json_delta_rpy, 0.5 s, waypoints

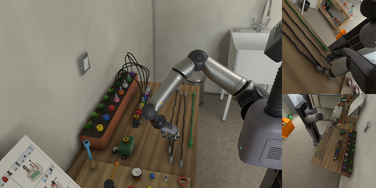R 402 -94 74, 7 -10 -99, -99 -15 -6, 22, tips 13 22 104, 20 56 105, 5 56 105, -8 34 55. Base. Camera 325 628 808, 23 -80 -56, -97 -24 -5

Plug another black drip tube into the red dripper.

{"arm": {"position": {"x": -7.1, "y": 24.7, "z": -13.6}, "rotation": {"roll": 4.3, "pitch": 3.8, "yaw": -1.9}, "thumb": {"thumb_x": -0.4, "thumb_y": -0.5, "thumb_z": 0.0}, "index": {"index_x": 0.1, "index_y": 0.7, "index_z": -0.1}, "middle": {"middle_x": -0.1, "middle_y": 0.2, "middle_z": 0.1}, "ring": {"ring_x": 0.0, "ring_y": 0.0, "ring_z": 0.1}}}
